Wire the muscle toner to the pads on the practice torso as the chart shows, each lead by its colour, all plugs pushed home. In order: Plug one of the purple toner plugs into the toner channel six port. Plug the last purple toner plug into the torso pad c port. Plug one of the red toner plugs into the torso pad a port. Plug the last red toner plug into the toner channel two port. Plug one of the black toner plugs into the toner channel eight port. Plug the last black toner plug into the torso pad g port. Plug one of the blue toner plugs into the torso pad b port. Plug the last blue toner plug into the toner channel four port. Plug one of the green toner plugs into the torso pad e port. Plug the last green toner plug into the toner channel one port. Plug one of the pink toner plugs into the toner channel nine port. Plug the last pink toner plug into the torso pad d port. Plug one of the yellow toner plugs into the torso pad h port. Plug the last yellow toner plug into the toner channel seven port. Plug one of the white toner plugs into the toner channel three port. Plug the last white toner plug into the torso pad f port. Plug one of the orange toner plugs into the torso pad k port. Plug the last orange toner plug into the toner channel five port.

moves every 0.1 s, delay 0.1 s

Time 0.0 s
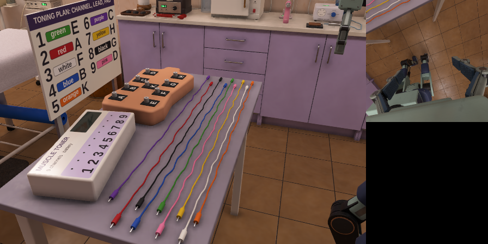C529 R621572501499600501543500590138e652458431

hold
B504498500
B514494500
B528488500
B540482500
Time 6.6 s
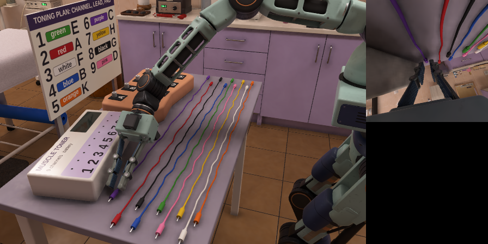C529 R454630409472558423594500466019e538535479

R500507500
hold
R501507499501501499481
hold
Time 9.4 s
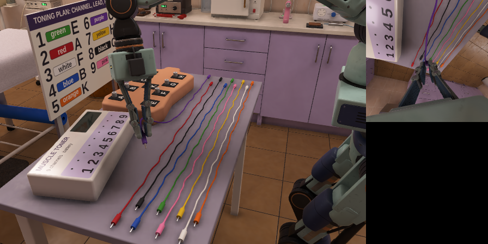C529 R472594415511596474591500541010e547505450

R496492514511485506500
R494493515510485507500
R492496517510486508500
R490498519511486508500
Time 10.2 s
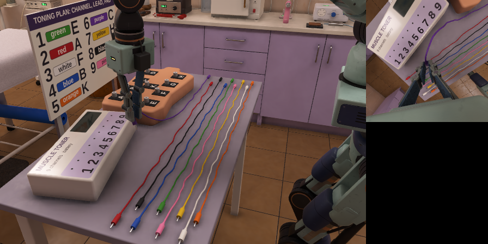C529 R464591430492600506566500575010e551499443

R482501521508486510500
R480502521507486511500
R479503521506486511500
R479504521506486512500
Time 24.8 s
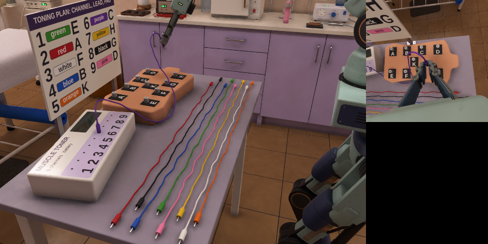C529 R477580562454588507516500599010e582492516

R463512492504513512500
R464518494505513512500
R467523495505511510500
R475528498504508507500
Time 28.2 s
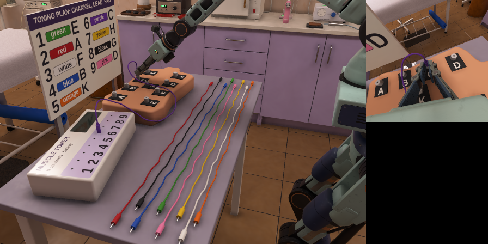C529 R453611560435568533545499589010e558509505

R500502500
R500500500
hold
hold
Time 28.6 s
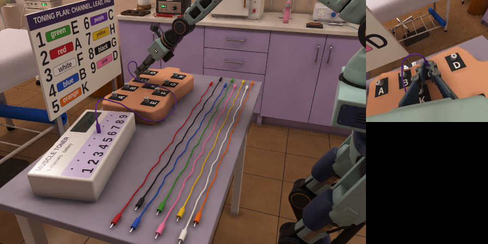C529 R453611560436570532545500589010e558509505

hold
hold
R500500499
hold
hold
R501500499499500500510
R501500499499500500508
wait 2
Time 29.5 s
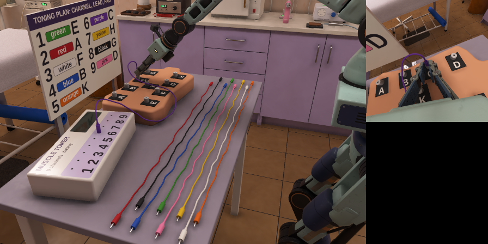C529 R453611559436570532545500589016e558508505

hold
hold
R504493498
R510484495500499499521
R515475495499497497500
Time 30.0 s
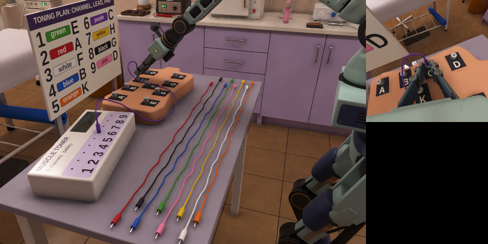C529 R453610559437571532545500589019e559507505

R517473496497494495500
R519474499496491492500
R520476501496489489500
R520478502496487488500
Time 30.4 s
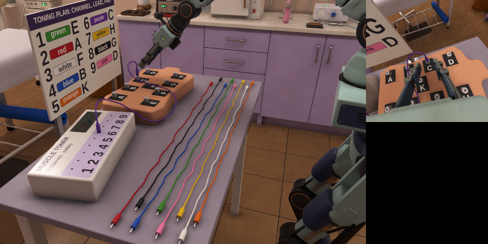C529 R461600557440576525538500593040e569498509

R522482503496487488500
R524486504496486487500
R525489504496486486500
R526493505497486486500
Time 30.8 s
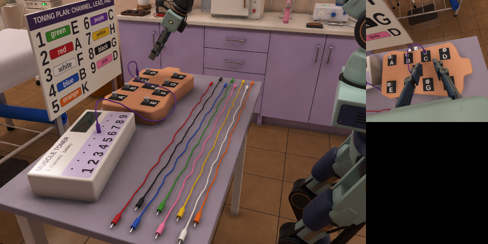C529 R470592558451587510519499598040e577497516

R527495505498486486500
R527496504499487486500
R527497504500487486500
R528498504501487486500
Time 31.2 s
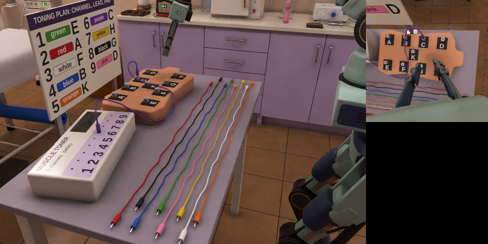C529 R482589560469595500499500600040e577500519

R528498505502487486500
R527498505502487486500
R526499504502487486500
R526500503503487487500
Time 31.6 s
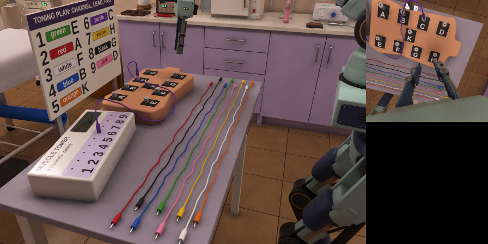C529 R493588562489599498480500598040e575503519

R526499504504486487500
R524499503505486487500
R522501503506487487500
R522503503506487487500
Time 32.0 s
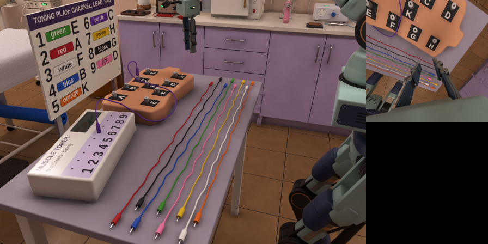C529 R504587563508600504460500592040e573502517

R520505503507487488500
R518508503508487488500
R515510501508487489500
R513513501508487489500
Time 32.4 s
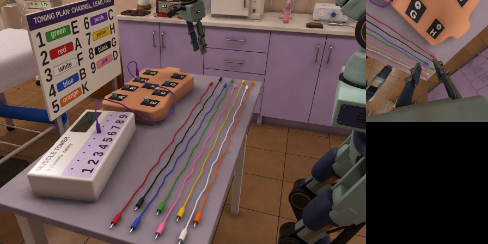C529 R513590565524596517443500582040e571500513

R512515501508487490500
R510518501509487490500e493500492
R507520500510487491500
R505524500511487491500
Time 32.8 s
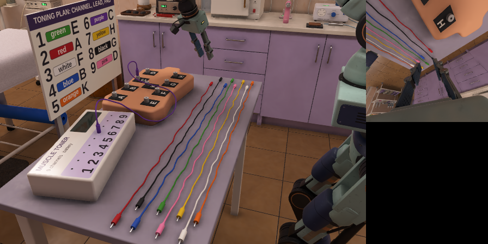C529 R518596565533588534428500570040e568499509

R504525499511487491500
R503527499511487492500
R502528500511486493500
R502528500511486494500
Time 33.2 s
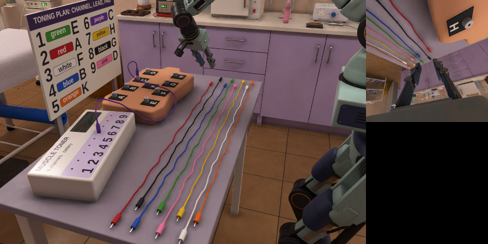C529 R520607565535576554416500554040e562502504

R502528499511487495500
R502527499510489496500
R502525499509491497500
R501518500506494498500e490514495
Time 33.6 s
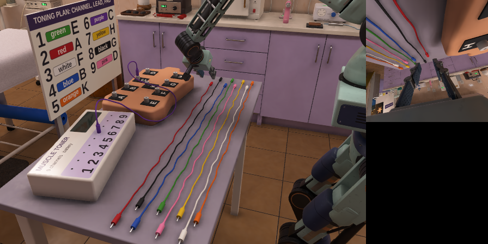C529 R521619565529563572407500537040e554508497

R501512500503497499500
R501506500501499499500
R500503500501499500500
hold
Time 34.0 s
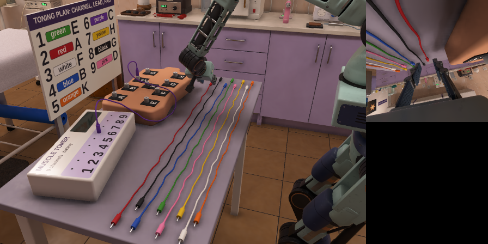C529 R522625565526558577405500532040e551513496

hold
hold
R504503511500500499479
R507507523
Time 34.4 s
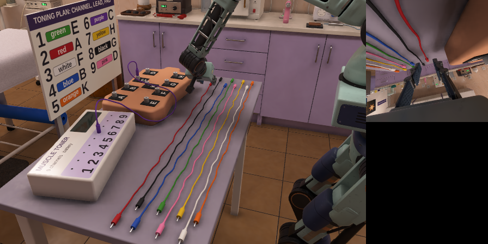C529 R522625565526557578405500531040e550513496

R509510529
R508510527
R505512518
R503514509
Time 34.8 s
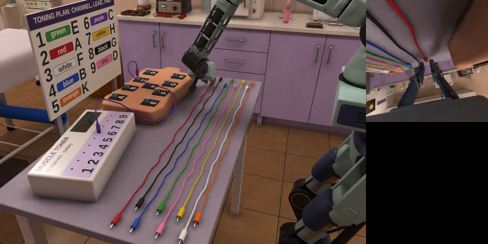C529 R525629576526557578405501532019e551517501

R501509502
R500503500
R500503500499500500491
R500503500499500500491
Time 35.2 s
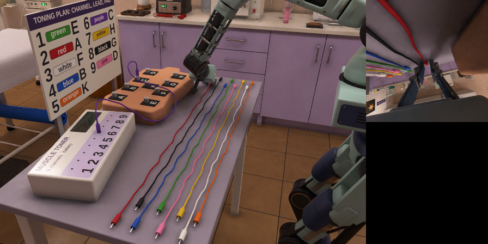C529 R526632578526557578405500532019e551520502

R500503500499500500491
R501503499499500500494
R501503499499500500494
R501503499500500500494
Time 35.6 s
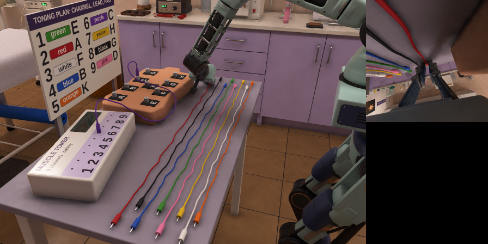C529 R525632579526557578405500532011e551520502

hold
R500503499499500500500
hold
hold
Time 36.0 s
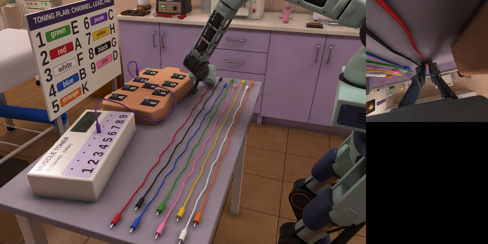C529 R525632579526557578405500532010e551520502

R500492498498502501500
R500480496495504501500
R498467495493507503500
R498460494491511504500e521471510
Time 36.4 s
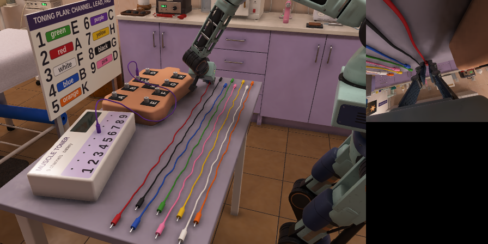C529 R525628578527560575406500534010e553516502

R497457493489513505500e523472511
R497455492488514505500e523475510
R496455491488514506500
R495456491489515507500
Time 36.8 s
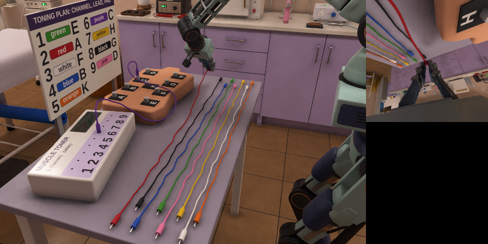C529 R524611575534572560413500549010e562504506

R493459490489515508500
R491462489489514508500
R488466488490514509500
R486471486490515510500
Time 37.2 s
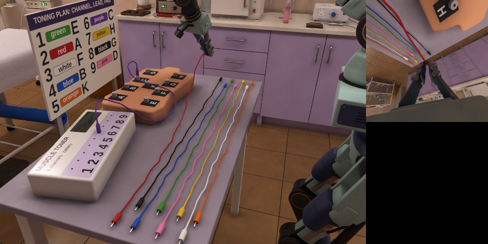C529 R521593570535585540425500566010e569498508

R483476485491515510500
R480479483491514510500
R476484481492514511500
R474489480493514511500
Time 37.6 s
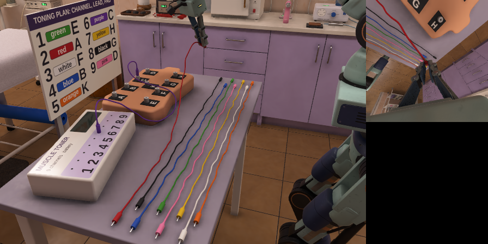C529 R514581563528594520441500581010e570497510

R471493479493514512500
R468496477494514512500
R466498476495514513500
R465500476495514513500
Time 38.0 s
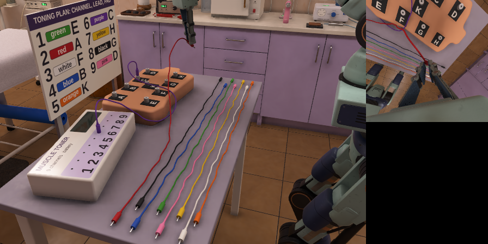C529 R502578554514599506460500592010e569499510

R463501476496514513500
R461502475497514514500
R461502475498513514500
R460501476498513514500e502495495
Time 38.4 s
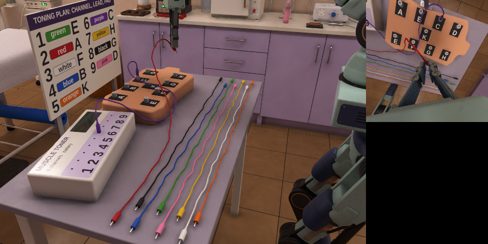C529 R486578543495600499480500598010e568498508

R459502476498514514500
R458503477499514515500
R457503476501514515500
R457503477502514514500
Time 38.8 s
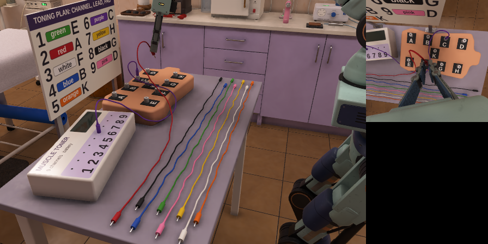C529 R468579533475597500500501600010e567496505

R457505477502514514500
R457508479503514514500
R461516482504513513500
R465524485504511511500
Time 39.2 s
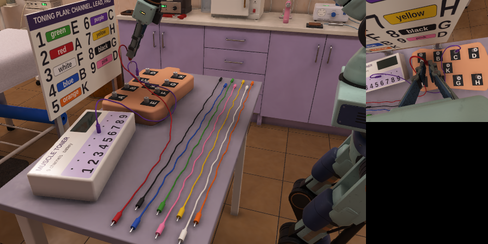C529 R450581523457590509522500598010e562496497

R474531490503508509500
R483534495502505506500
R491534499502503503500
R496532500
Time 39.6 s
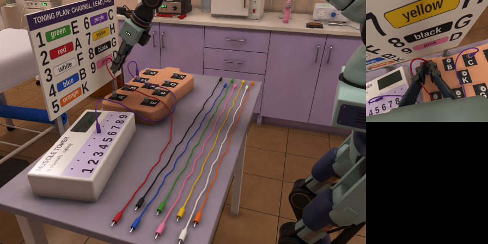C529 R438593518447583518534501594010e553502488

R499523499501500501500
R500514501
R500507500
R500503500
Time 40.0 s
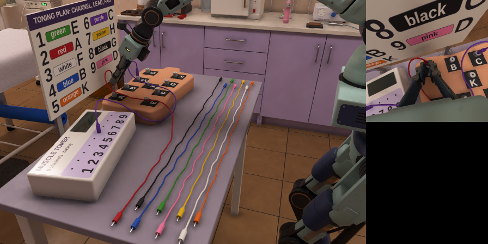C529 R436603518446582520535500594010e550507487

R500501500
hold
hold
hold
hold
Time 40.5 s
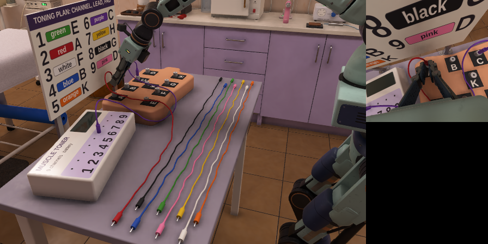C529 R436604518446582520535500594010e550507487

R500501500
R499503500
R499506500
R500507500
R501508500
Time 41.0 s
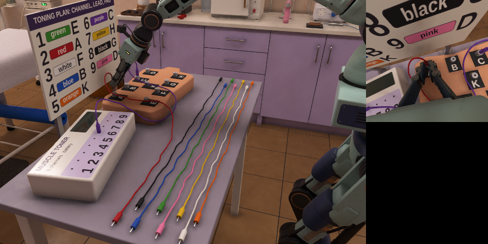C529 R436606518446582520535500594010e549508487

R501509499
R501512500500500500500
R502515499
R502516499
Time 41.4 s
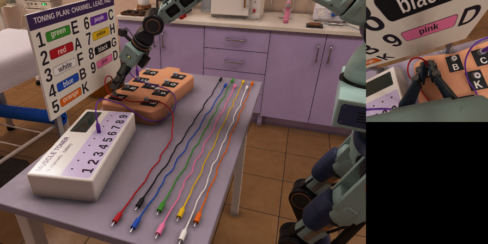C529 R436609518445581520535500594010e549509487

R503517499
R503517499
R503512499
R502508499
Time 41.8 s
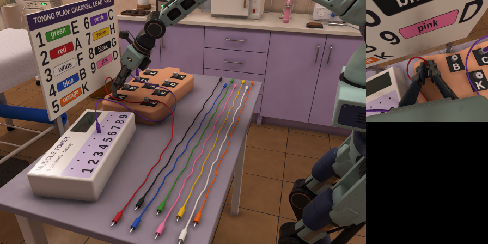C529 R436610518444580521535500594010e548510486

R501504500
R500501500
R500499500
hold
